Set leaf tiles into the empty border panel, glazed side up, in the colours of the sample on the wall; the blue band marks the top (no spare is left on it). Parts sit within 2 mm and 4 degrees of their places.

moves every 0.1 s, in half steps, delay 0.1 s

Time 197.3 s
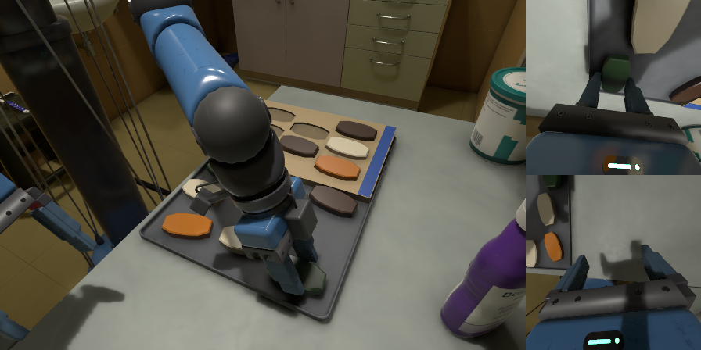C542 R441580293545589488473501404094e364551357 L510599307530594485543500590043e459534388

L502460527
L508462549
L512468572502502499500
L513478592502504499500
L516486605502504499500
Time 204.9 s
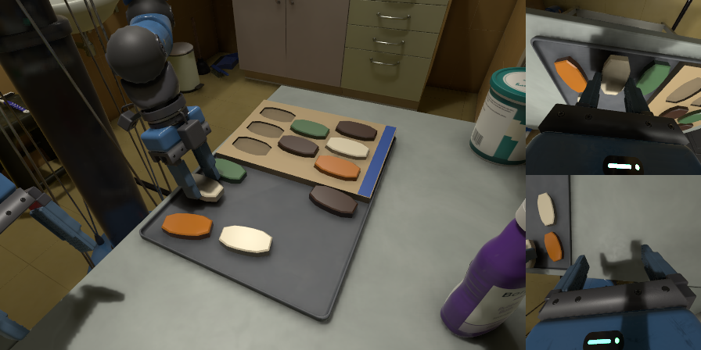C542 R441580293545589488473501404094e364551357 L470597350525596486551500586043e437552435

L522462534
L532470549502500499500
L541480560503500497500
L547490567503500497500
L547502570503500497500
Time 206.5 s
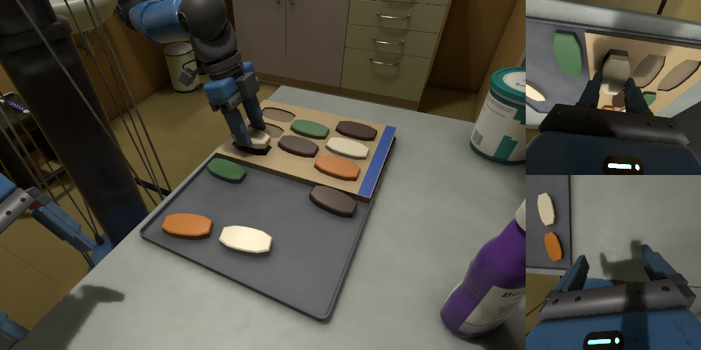C542 R441580293545589488473501404094e364551357 L491594380527596489551496586043e427551449

L500516500500502500500
L500514500
L500512500
L500510500
hold
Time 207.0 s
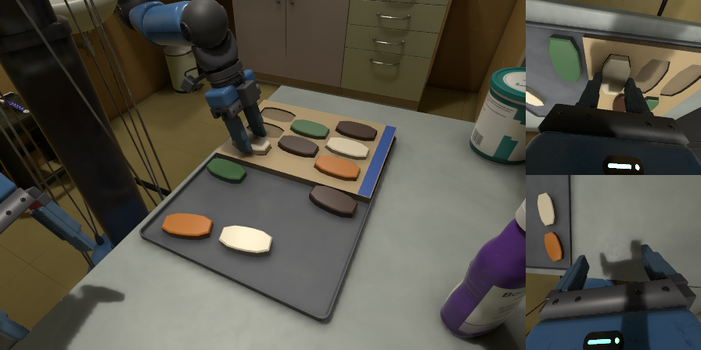C542 R441580293545589488473501404094e364551357 L491598380527596488552496585043e427551450

hold
hold
L498500501500500500510
L498500501500500500506
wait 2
L500500500
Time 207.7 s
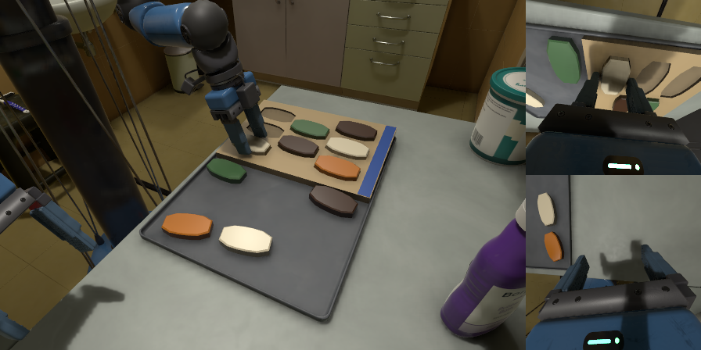C542 R441580293545589488473501404094e364551357 L491599380527596489552496585048e427550450

hold
L500496500
L502490499
L498486491
L487484479
L473484457498500501500
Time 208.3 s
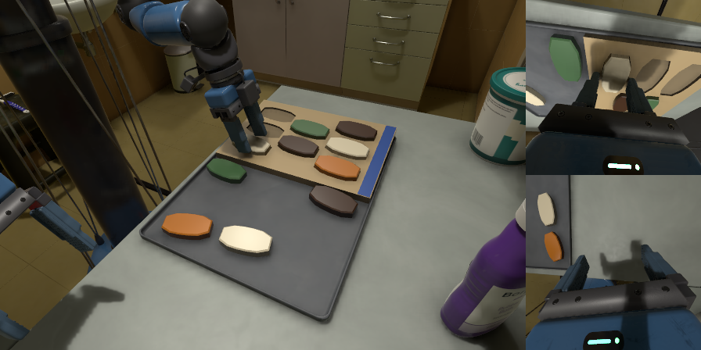C542 R441580293545589488473501404094e364551357 L491597379527596489552496585049e427551449

L459486430495502504500
L456492427495502504470
L468494448497502503500
L484496472
hold
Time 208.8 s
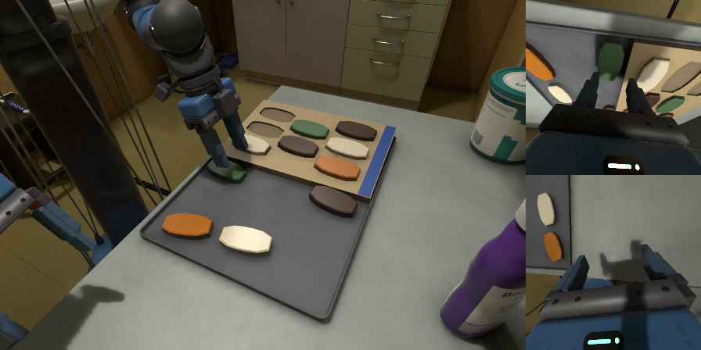C542 R441580293545589488473501404094e364551357 L482594364525596486553499585044e433552444

hold
hold
L500500500
hold
hold
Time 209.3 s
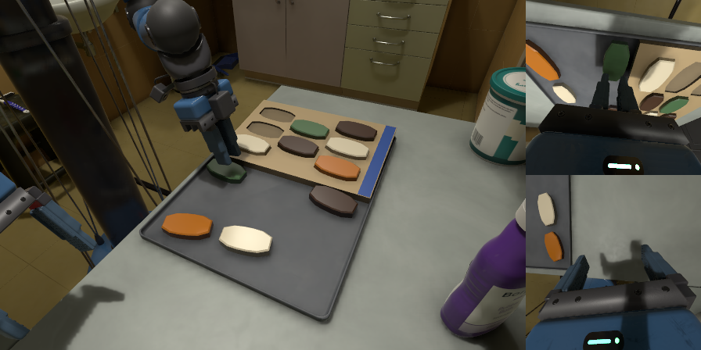C542 R441580293545589488473501404094e364551357 L481594363525596485553499585019e434552443

L500510500497500500500
L500522500
L500524500
L500520500
L500514500
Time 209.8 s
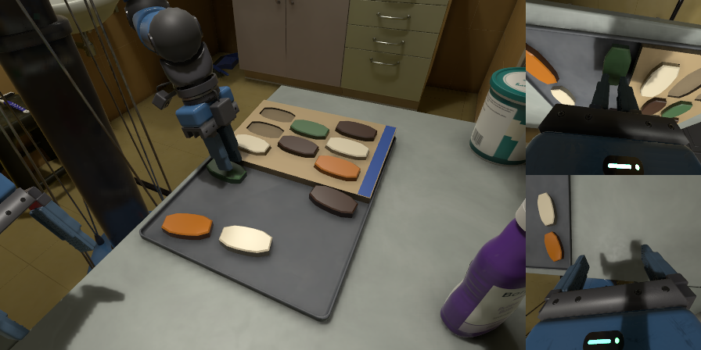C542 R441580293545589488473501404094e364551357 L481598363525596484553500585019e433552444

L499508498
L495504497
L492504494
L491504492
L491504492
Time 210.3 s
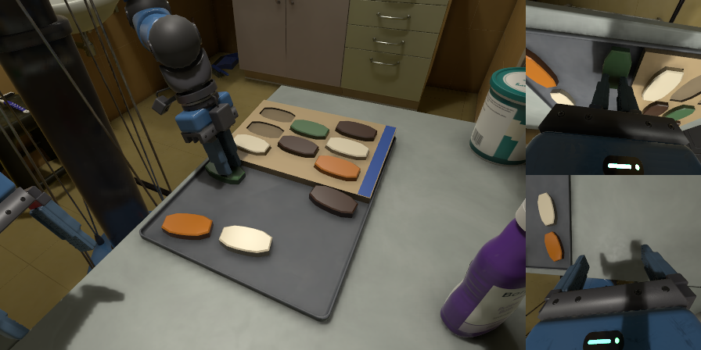C542 R441580293545589488473501404094e364551357 L480599362525596484553500585019e433552444

L495500494
L499496498500500500533
L498490501
L495486504
L494484505
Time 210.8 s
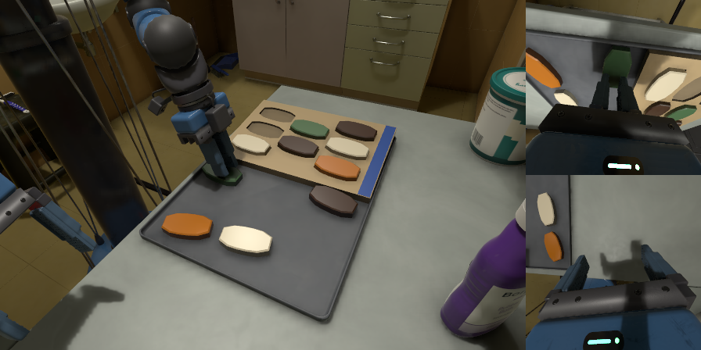C542 R441580293545589488473501404094e364551357 L479598361525596484553500585019e434552444

L492484507
hold
L498496501
hold
hold
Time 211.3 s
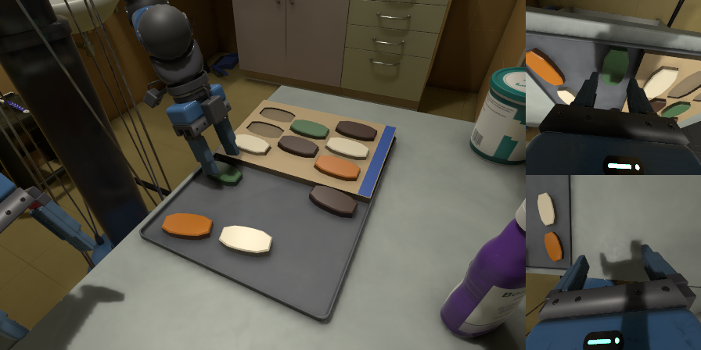C542 R441580293545589488473501404094e364551357 L478595362525596484553500585052e433552445

L500508500
L497518500498502501500
L496522501
L498522501
L500518500
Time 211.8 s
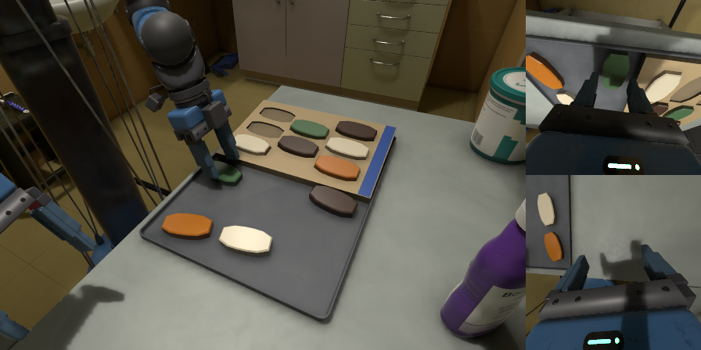C542 R441580293545589488473501404094e364551357 L477599362524596484554501584052e433551445

L502512499
hold
hold
L500498500500500500480
hold
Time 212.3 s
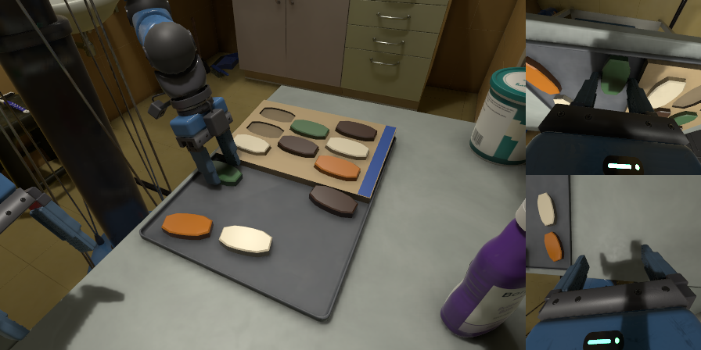C542 R441580293545589488473501404094e364551357 L477602362524596484554501584052e433551446

hold
hold
hold
hold
L500486500
L501470502
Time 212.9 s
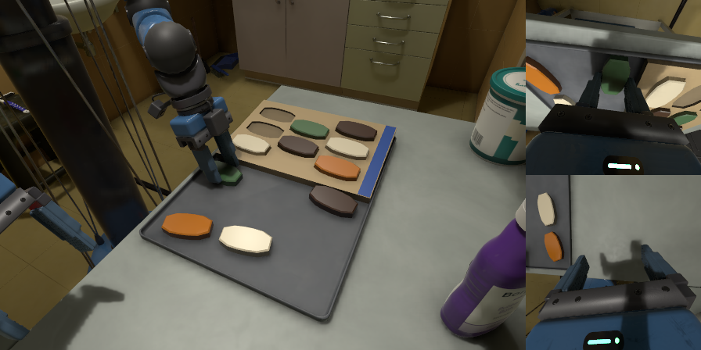C542 R441580293545589488473501404094e364551357 L478601362524596484554501584043e433551446

L504460507
L512458516502500499500
L523462533
L532468549502498499500
L539480561
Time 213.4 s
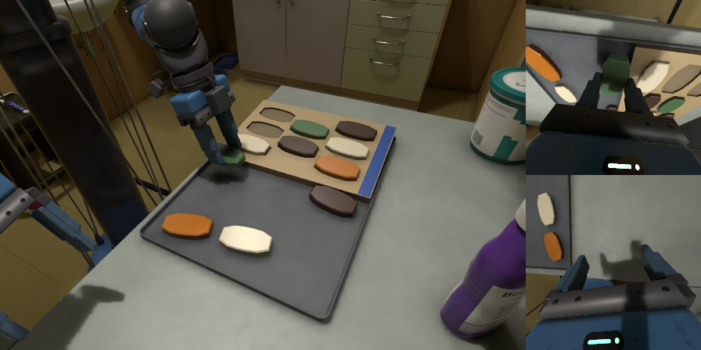C542 R441580293545589488473501404094e364551357 L480592366525596484554500584043e432551446

L546490569503498497500
L547500573
L544510570504498499500
L541514563
L533514551503498497500
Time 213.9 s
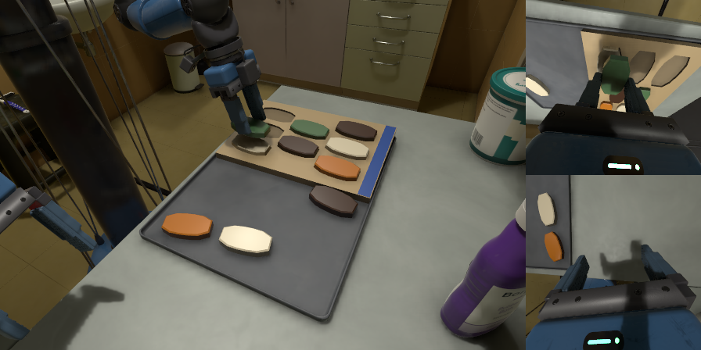C542 R441580293545589488473501404094e364551357 L492590385525596486553498585043e424550450

L524514534
L514510522
L505504509
hold
L500500500
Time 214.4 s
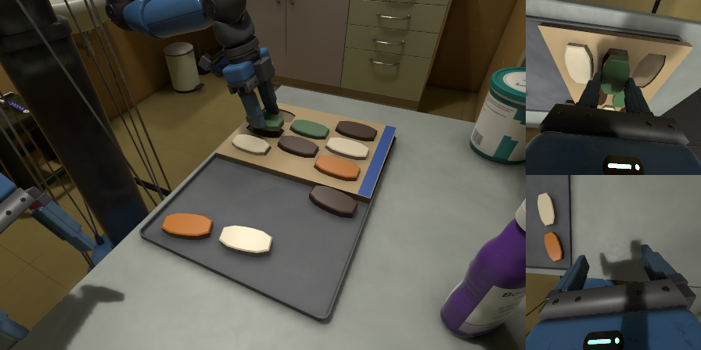C542 R441580293545589488473501404094e364551357 L498593393527596488552497585043e421550450

hold
hold
L500506500
L499514498
L497516500
L500514500
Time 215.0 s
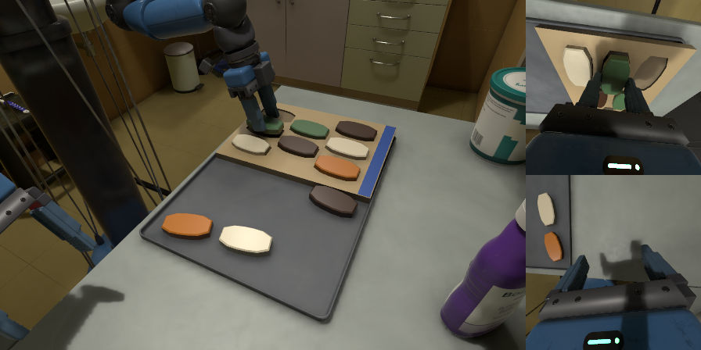C542 R441580293545589488473501404094e364551357 L498595393527596488552496585043e421550450

L500512500
L500510500
hold
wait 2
L500502500500500500510
L500502500500500500506
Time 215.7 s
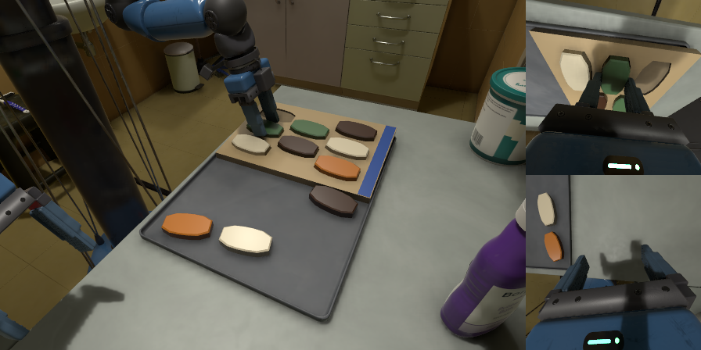C542 R441580293545589488473501404094e364551357 L498598393527596488552497585043e420549450

hold
hold
L500500500
hold
L500494500
L500484500
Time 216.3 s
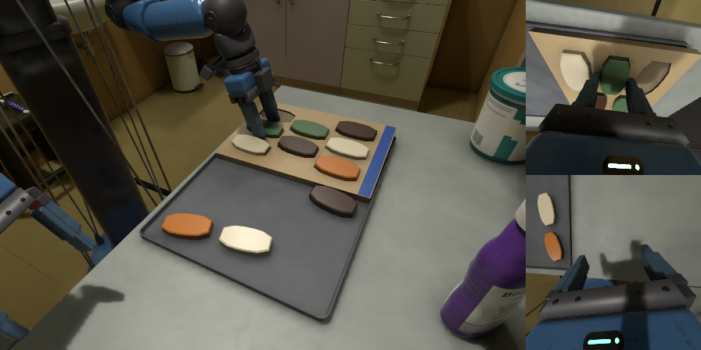C542 R441580293545589488473501404094e364551357 L498598393527596488552496585049e420550450

L498474494500498500500
L494470484500496500500
L484470466500494500505
L472474445500490500500
L464480428498488501500
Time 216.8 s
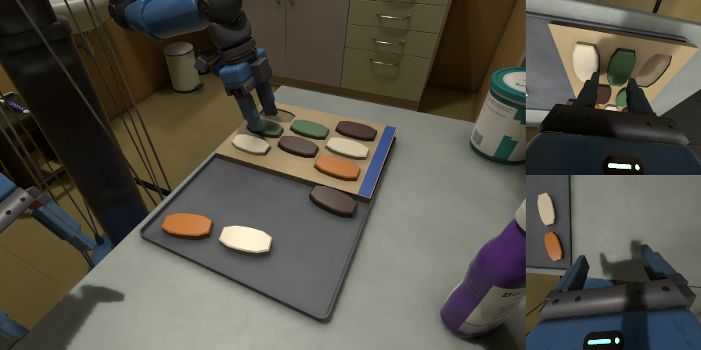C542 R441580293545589488473501404094e364551357 L496592389527596489549496587049e423550450

L457486413498486501500
L453492406498484501500
L453496406498484501500
L453500406498484501500
L453504406497484503500
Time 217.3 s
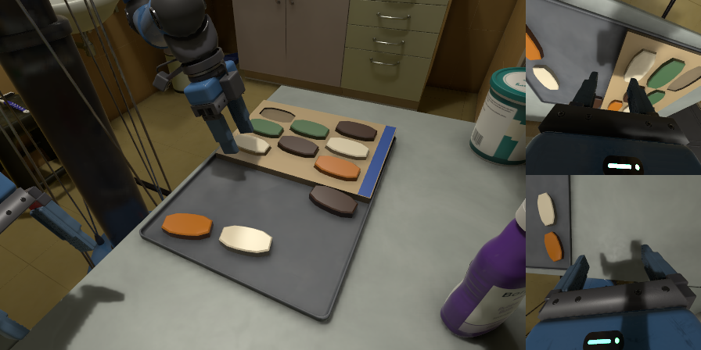C542 R441580293545589488473501404094e364551357 L484588366528596492536497593054e435552441

L453508406497484503500
L453512406497484500500
L456516412497484500500
L462516425498488501500
L472514445498492501500
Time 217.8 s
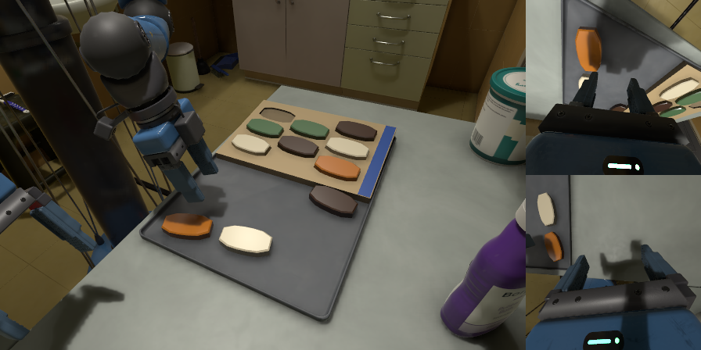C542 R441580293545589488473501404094e364551357 L471591340529595495521499598054e440550420

L483512465498494501500
L490510482
hold
L500500500
hold
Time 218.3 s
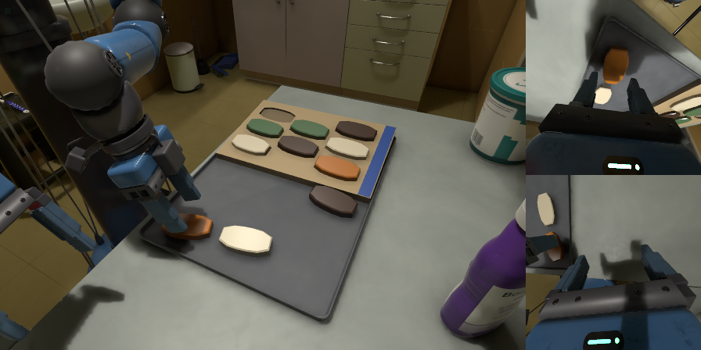C542 R441580293545589488473501404094e364551357 L467594331529596496516499599054e440548412

hold
L500510500
L500520500497500500500
L498526501
L498526501500500500495
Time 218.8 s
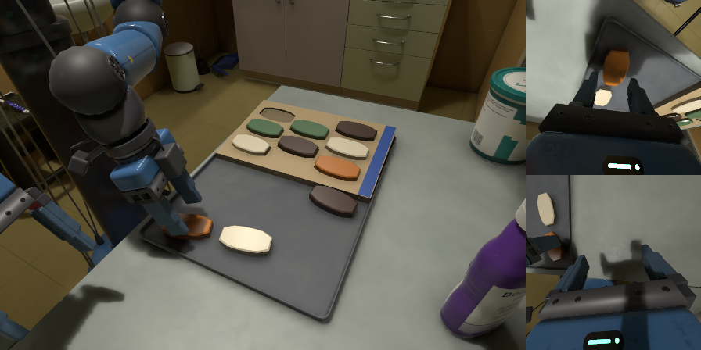C542 R441580293545589488473501404094e364551357 L467596331529596495516500599054e440548413

L500522500
L502516499
hold
hold
L498498501498500501483
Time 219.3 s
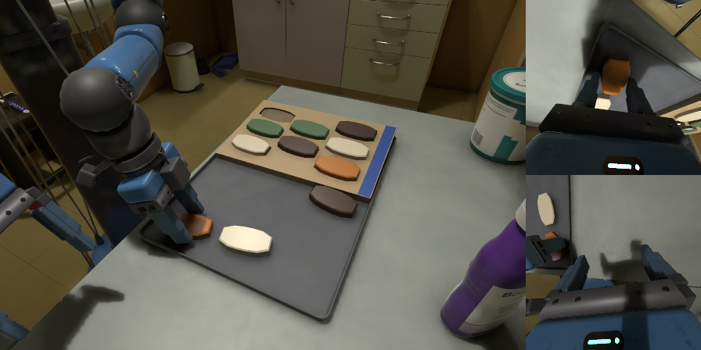C542 R441580293545589488473501404094e364551357 L467602331529596495516500599049e440548413

hold
hold
L500500500
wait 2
L500486500
L501470502
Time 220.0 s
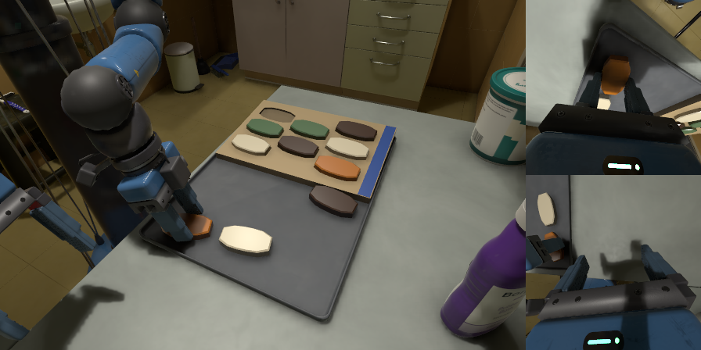C542 R441580293545589488473501404094e364551357 L467601331529596495516501599043e440549413

L505460509
L510458521502502499500
L520462541502506499500
L530470559502508499500
L537478574502510499500
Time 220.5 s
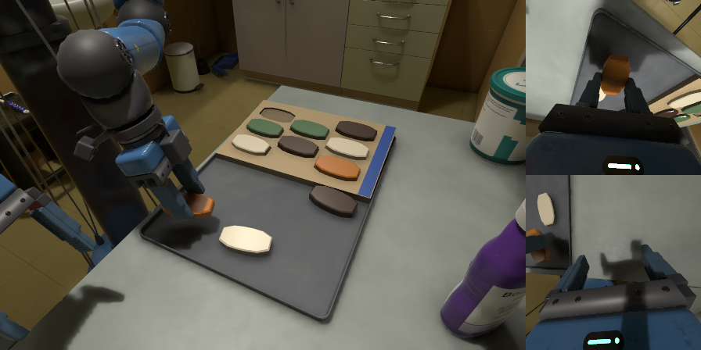C542 R441580293545589489473501404094e364551357 L469592336529596494519500598043e440549417

L542484583502512499500
L543492587503512500500
L543498587503512500500
L543500587502512499500
L543500587502512499500
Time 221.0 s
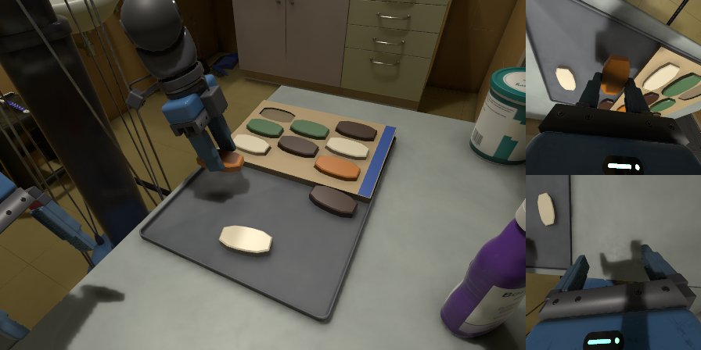C542 R441580293545589488473501404094e364551357 L481588358527596492530499595043e437552435

L543498587502512499500
L543498584502512499500
L542502585503512497500
L542504585503510497500
L542508585502510499500
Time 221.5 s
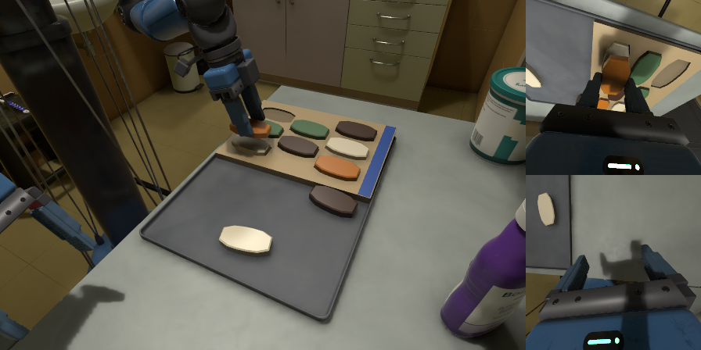C542 R441580293545589488473501404094e364551357 L493588382527596490541498591043e427551448

L543510584502512499500
L538512575502510499500
L531512560502508499500
L522512541503506497500
L514510525
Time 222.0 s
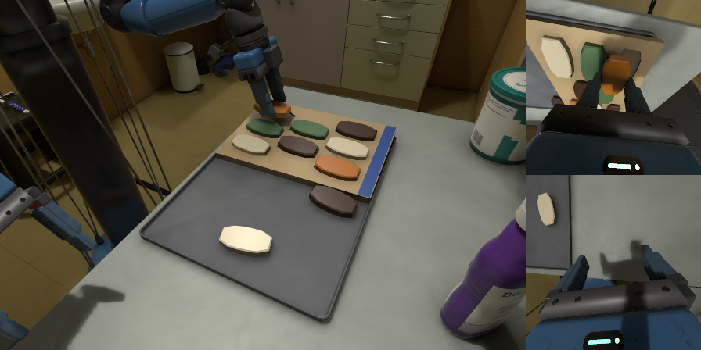C542 R441580293545589488473501404094e364551357 L503591404527596488550497587043e418549447

L505504512
hold
L500500500500502500500
L500500500
hold
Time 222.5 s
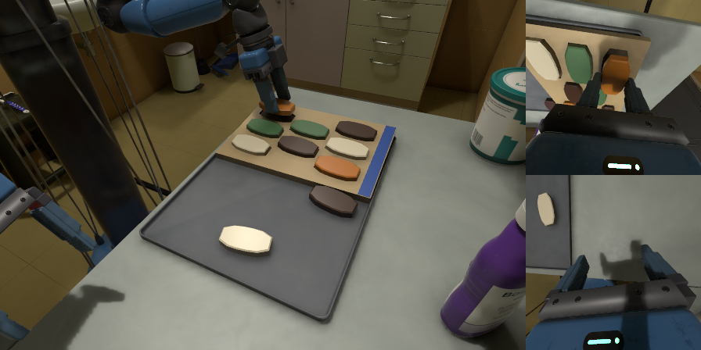C542 R441580293545589488473501404094e364551357 L505593407527595488551496586043e417549446

hold
L499506498500498503500
L499514498
L499516498
L500514500
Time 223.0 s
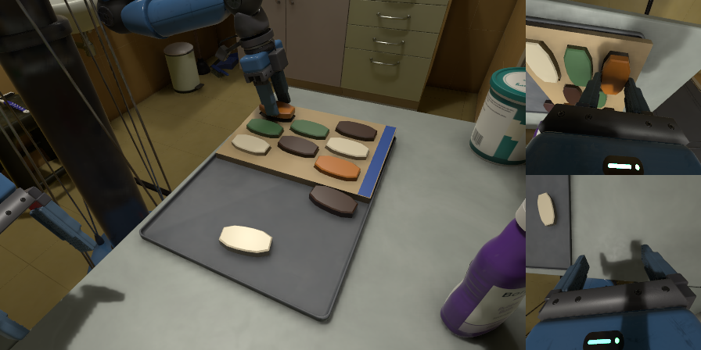C542 R441580293545589488473501404094e364551357 L505595407526596488551497586043e417549446

L498512501
L498510501
hold
hold
L500502500500500500510
L500502500500500500506
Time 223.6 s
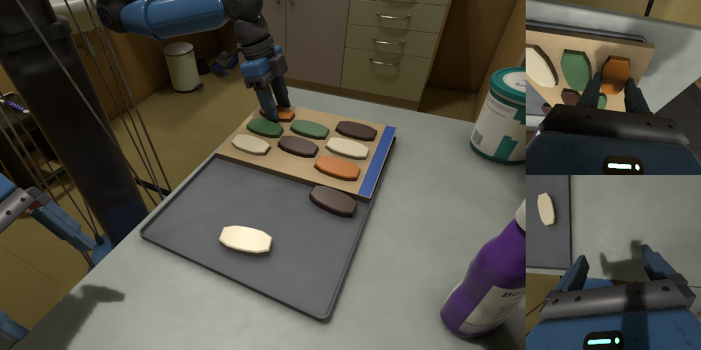C542 R441580293545589488473501404094e364551357 L505597407526596488551497586043e417549446

hold
hold
L500498500
L500486500
L502470499
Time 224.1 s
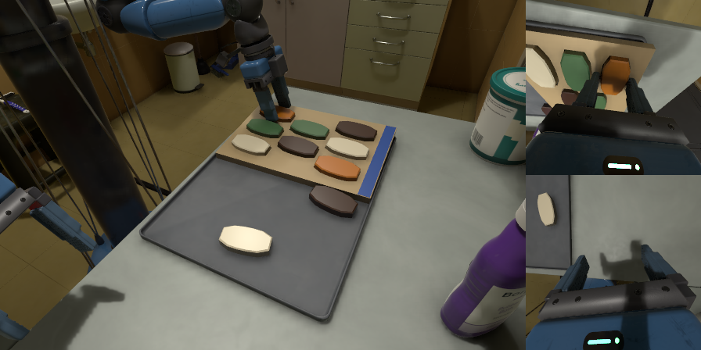C542 R441580293545589488473501404094e364551357 L505597407526596488551496586049e417549446

L508456501
L514448504499500498540
L524442506497500497540
L532440507497500497540
L536448508497500497540
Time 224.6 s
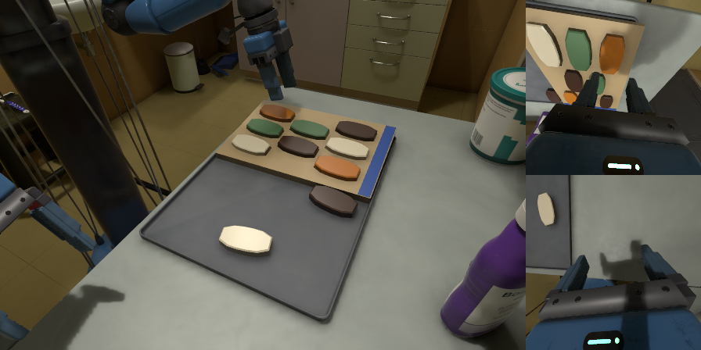C542 R441580293545589488473501404094e364551357 L509584408528595487551497586049e420550444

L533458508499500496540
L526470506500500497530
L517482504499500498500
L508492503
hold
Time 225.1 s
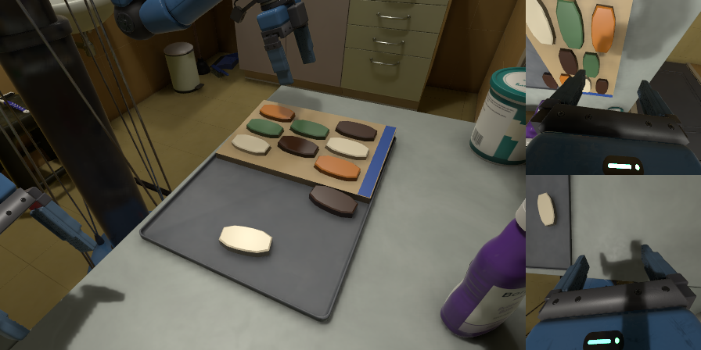C542 R441580293545589488473501404094e364551357 L516575409530594485551497586094e428551440

hold
hold
hold
hold
hold
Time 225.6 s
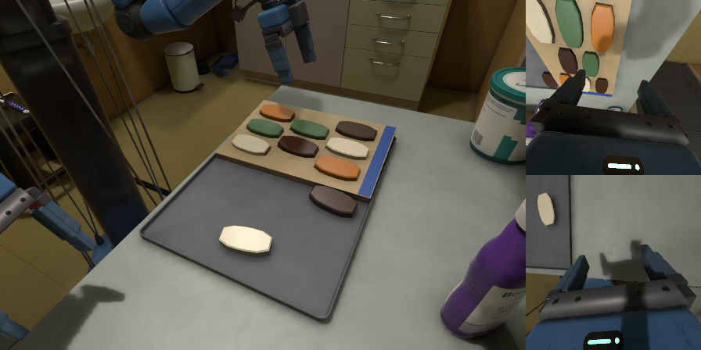C542 R441580293545589488473501404094e364551357 L516575409530594486551497586094e428551440

hold
hold
hold
hold
hold
